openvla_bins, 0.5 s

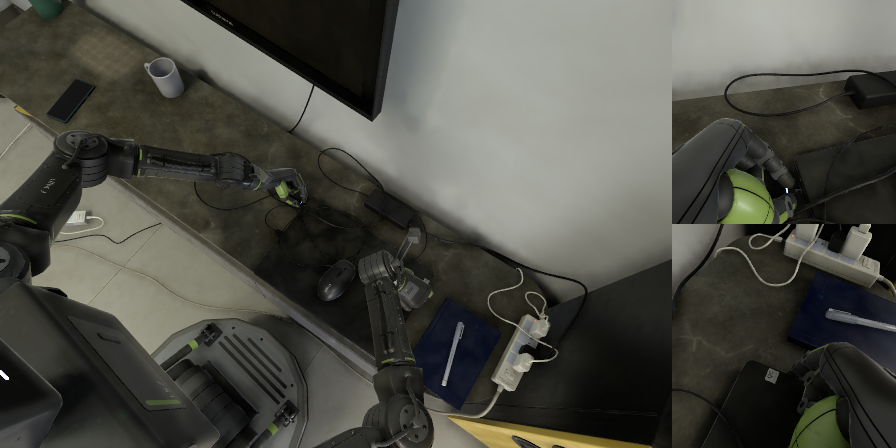R 183 140 1026, 3 -2 100, 79 61 -2, 53, tips 15 2 124, 15 96 125, 6 44 74, -10 40 66, -21 39 59. L -94 -59 1117, 45 69 56, -54 71 -44, 0, tips 10 -38 123, 16 -56 124, 6 -45 63, -10 -43 56, -22 -42 51. Camera 1029, 0 -38 -93

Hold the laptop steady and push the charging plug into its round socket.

127 128 128 128 128 128 100 128 128 128 128 128 128 128 128 128 128 128 128 128 128 128 129 128 126 127 127 127 0 128 128 127 128 129 127 128 128 128 128 128 128 128 128 128
